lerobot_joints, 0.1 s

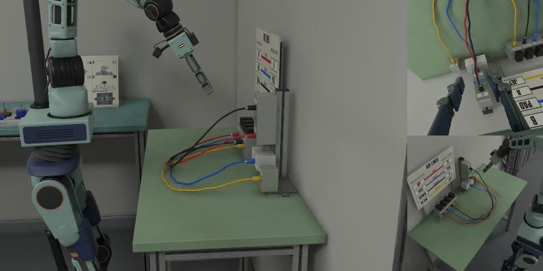R joints 75 -1 46 122 23 33 -39, 476 -179 1180, 50 -5 -86, 10 99 0, 50. Torso joints 440. Base. Camera 225 -1653 1469, 15 94 -29, 99 -16 -1
{"j1.pos": 75.0, "j2.pos": -0.7, "j3.pos": 46.1, "j4.pos": 121.7, "j5.pos": 22.6, "j6.pos": 32.7, "j7.pos": -39.1, "grip.pos": 36, "t1.pos": 439.7, "forward.pos": 0.0, "left.pos": 0.0, "turn_left.pos": 0.0}

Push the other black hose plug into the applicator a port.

{"done": true}
